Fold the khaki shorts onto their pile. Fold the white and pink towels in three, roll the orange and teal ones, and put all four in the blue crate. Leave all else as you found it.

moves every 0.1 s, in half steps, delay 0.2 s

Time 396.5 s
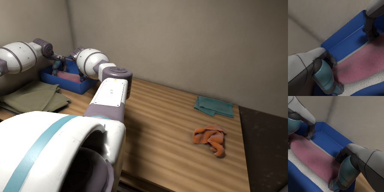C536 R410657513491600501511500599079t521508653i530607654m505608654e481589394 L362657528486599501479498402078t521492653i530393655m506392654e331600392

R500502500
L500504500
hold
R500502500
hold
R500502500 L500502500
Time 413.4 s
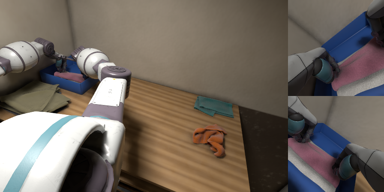C536 R411656516491600503511498599000t520550651i530565654m505567653e480589394 L364656531486599503479500402000t520447650i531432653m505430653e335599394

R501482504t500479499i499508499e492482503 L501482502498500501500t500524500i498491499
R500480503t500494500m500503500 L500480503t501515499i499496500m501497499
R501482502t500503500 L500480503t500504500i500501500
R501484502t500507501 L501482502t500493500m500501500
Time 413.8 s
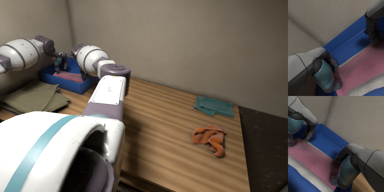C536 R411653516492600502511499599054t522519653i530592654m506593654e480587394 L364653532486599502479499402054t522482653i530408655m506408655e336598395

R501486504498500501500 L501484502t499490501i500501500
R501486504i500499500 L500486503t499491500
R498490501m500499500 L500490503
R500494500 L501496502497500500500t500498500
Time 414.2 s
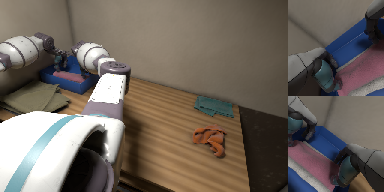C536 R412649517491600501511500599047t522524653i530592654m506592655e480585395 L364649532486599502479499402048t522478653i530409655m506409654e336596396

hold
hold
hold
hold
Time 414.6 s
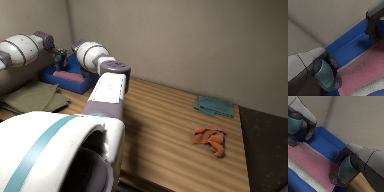C536 R412648517491600501511500599046t522524653i530591654m506591655e480584395 L364648532486599501479498402045t521475653i530409655m506409654e337595396

R499500498
R498500497 L499500496 B501500500
R496500491 L497500490 B504499500
R495502486 L495500486 B507498500
R496502483 L491502484500500500500e468502486 B510497500
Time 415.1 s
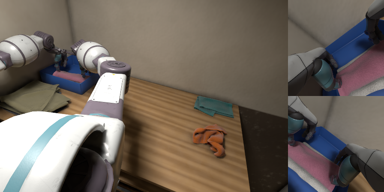C536 R411648517491600501511500599046t522524653i530591654m506591655e480584395 L364648532486599501479498402045t521475653i530409655m506409654e337595396

R493504480 L493504480 B512496500
R490502475 L491502477 B513496501
R489502471 L490502473 B514496501
R489500471 L488498472 B514496500
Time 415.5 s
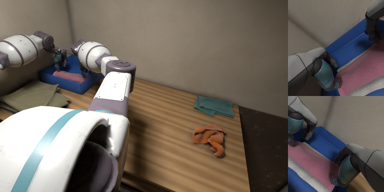C536 R412648517491600502511499599046t522524653i530591654m506591655e485584399 L364648532486599501479498402045t521475653i530409655m506409654e332596397

R489498474 L489498474 B514496500
R490502475e513494501 L490502475 B513496500
R492500479 L492500479 B512496500
R493498483 L494500482 B510497500
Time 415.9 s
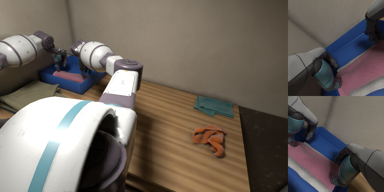C536 R411648517491600502511499599046t522524653i530591654m506591655e492585404 L364648532486599501479498402045t521475653i530409655m506409654e327598399

R495500486 L495500486 B507498500
R496500491 L496500491 B504499500
hold
hold
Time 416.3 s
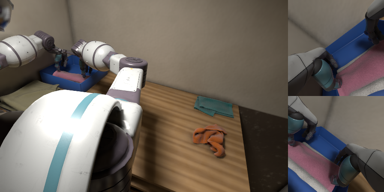C536 R412648517491600501511500599046t522525653i530591654m506591655e496584408 L365648532486599501479498402045t521475653i530409655m506409654e324599400

hold
hold
hold
R502502503t500501500m500498500 L501502502t500499500i500501500m500501500
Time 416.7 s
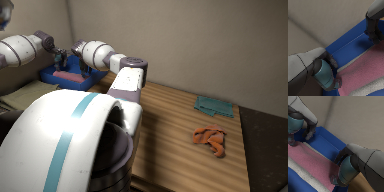C536 R411648517491600501511500599046t522525653i530591654m506591655e496584408 L364648532486599501479498402045t521475653i530409655m506409654e324599400

R502502506497500500500t500505500i500497501m500496500 L501504502497500500500t500496500i500504500m500504500
R505506511494500502500 L502506503494500499500t501492499i500505499m500502499
R508508514491498501500t499501500i500500501m500499500 L505508507493500500500t500499500i500501500m500501500
R512512521490498500500t500506499i500497499m500498499 L507512507490502500500t500499500i500501500m500501500
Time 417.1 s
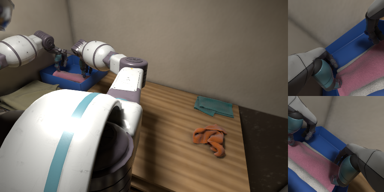C536 R412648517491600500511501599044t522526654i530590654m506589655e496584408 L365648532486599500479497402043t521474653i530410655m506410654e324599400

R513512525488500501500t500501500i500498500m500499500 L509516509489502498500t500490498i500507499m500504499
R513512525488500501500t500501500 L507514510489500498500t499500500i500501500m500501500
R513512522488500501500m500501500 L507514510490500500500t500498500i500501500m500501500
R512510521491500501500 L506510508490500500500t500506501i500496501m500499501
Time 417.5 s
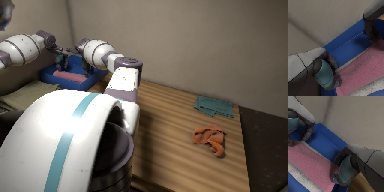C536 R414650521491599494510507599037t522530653i530588655m506587654e490585409 L366650533487599495478492403038t522471653i530413654m506412654e330598404

R511510519493500500500 L505512504493500500500
R506508513 L505508504494500499500
R503502508497500500500
L501500502498500501500
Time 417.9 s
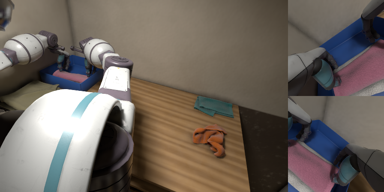C536 R417653525490598485509516598037t522530653i530587655m506587654e479585409 L367653535488598487478484404036t521470653i530414655m506413654e337596408

R500500500
hold
hold
hold
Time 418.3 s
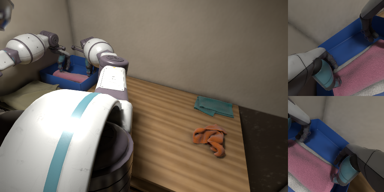C536 R417653526490598483509518598037t522530653i530587655m506587654e476585408 L367654535488598485478482404037t521471653i530413655m506413654e339596409

R500504500 L500504500
R500506500 L500506500
R500510500 L500510500
R501510502 L500510500
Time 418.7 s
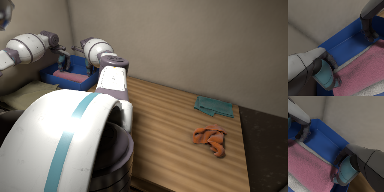C536 R417653526490598484509517598037t522530653i530587655m506587654e476585408 L367654535487598485478482404037t521471653i530413655m506413654e339596409

R500514500 L500514500
R498514501 L500514500
R498514501 L500514500
R500512500 L500512500t500499500
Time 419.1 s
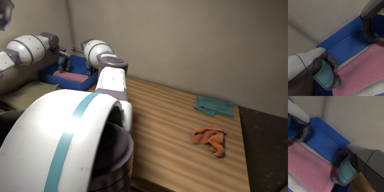C536 R417656526490598483509518598037t522530653i530587655m506587654e475586408 L367656535487598485478482404037t521471653i530413655m506413654e339597408

R502510499 L500512500
R500508500 L500510500
R501506502 L498508501
hold
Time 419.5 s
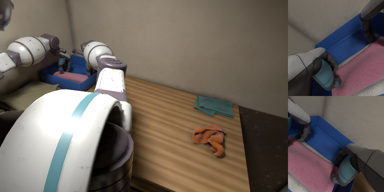C536 R417658526490598483509517598037t522529653i530587655m506587654e474587408 L368658535487598485478482404038t522471653i530413655m506413654e340598408

hold
hold
R500500500504500499500t500504499i500495499m500497500 L499502498506500498500t500496500i500504500m500503500
R499500498509500499500t500506500i500493500m500495501 L498500497510500497500t500495500i500505500m500505500
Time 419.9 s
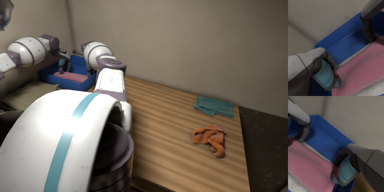C536 R417658526490598483509518598037t522529653i530587655m506587654e474587408 L368659535487598485478482404038t522471653i530413655m506413654e340598408

R499500496509500499500m500495500 L497500495i500506500
R498500494i500495500m500495500 L498500497504500499500t500495500i500506500m500505500
R499500496t500504500i500494500m500494500 L498502497i500506500m500505500
R499504496t500505500i500494500 L497504495499500498500t500496500i500506500m500505500
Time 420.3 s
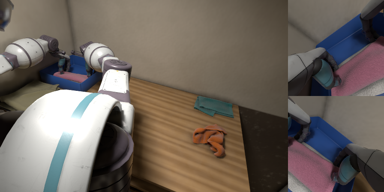C536 R417658525491599488510513599027t521534653i530580655m506583655e480588408 L368658534488599489478487403029t522468653i530418655m506418654e336600406

R499502496498498501500i500494500m500494500 L497502495497500500500t500495500i500506500m500505500
R499502496496498501500t500505500i500493500m500494500 L497504495t500495500i500506500m500505500
R499502496496500501500t500505500i500493500m500494500e497492502 L499504496498500501500t499495500i500506500m500505500
R499502496496500501500t499505499i500493499m500494499 L497504495496500501500t500495500i500506500m500505500
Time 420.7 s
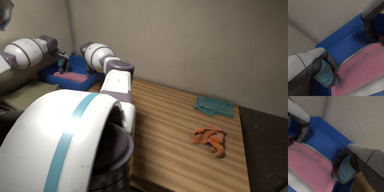C536 R417658524490599488509513599017t522538654i530574655m506577655e482589408 L367658533488599489478486404019t522464653i530425655m506424654e335600405

R499502496496500501500t499506499i500492499m500493499 L497504495494500502500t500494500i500507500m500505500
R499502496496500501500t499504500i500491499 Lt500494500i500507499m500505500
Rt500501500i499497499m500494500 L498504497t500494500i500508499m500505500
R500502497m500494499 L497502495t500493500i500507499m500505500
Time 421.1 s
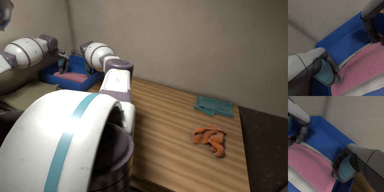C536 R417658523490598485509516598010t522541654i530570656m506571655e482587408 L367658532488598486478484404009t522459654i530431656m506429655e335600406

R499502496m500494499 Lt500497499m500506499
Ri500498499m500494499 Lm500506499
Rt500510498i500493498m500498499 L497504500m500507499
Rt502523493i500485494m501494496 Lt501481495i499512496m500504498
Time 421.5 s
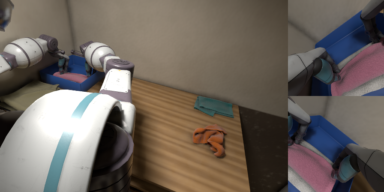C536 R417658522490598484509517598008t522539654i530569655m506566655e482587408 L367658532488598486478483404003t522457655i530435656m506433655e335600405

Rt503535487i499477490m501490494 Lt502468489i498519492m500507495
Rt504537485i499476489m501488494 Lt504459483i498526488m501510493
Rt503535485
L497504500498500501500t506461483
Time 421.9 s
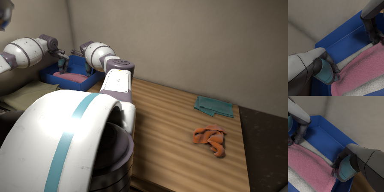C536 R417658522490598484509517598000t523544653i531566655m506564654e482587408 L367658531488598486478483404000t520456654i527435655m505436654e334600405

Rt504534485i500475489m501489494
hold
Rt504535485 L497502500
R500500500m502489495 L497500500502500499500
